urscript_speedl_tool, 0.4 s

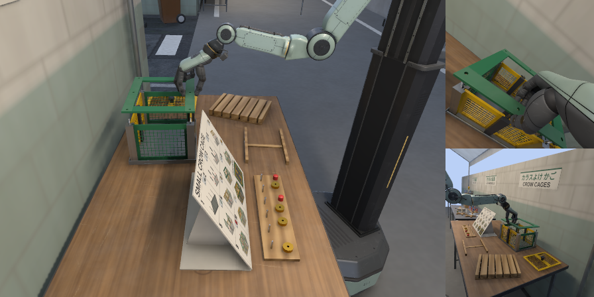R -117 508 1178, -8 100 -1, -99 -8 -8, 30, tips 20 31 148, 31 79 150, 8 80 150, -13 52 67. Base. Camera 737, 1 55 84, 100 -3 0

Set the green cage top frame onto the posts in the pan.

speedl(in_tool([0.001, -0.007, 0.041, 0.00, 0.00, 0.00]), a=5)
rq_move(222)
set_thumb([0.000, 0.000, 0.000])
set_index([0.000, 0.000, 0.000])
set_middle([0.000, 0.000, 0.000])
set_ring([0.000, 0.000, 0.000])
set_base([0.000, 0.000, 0.000])
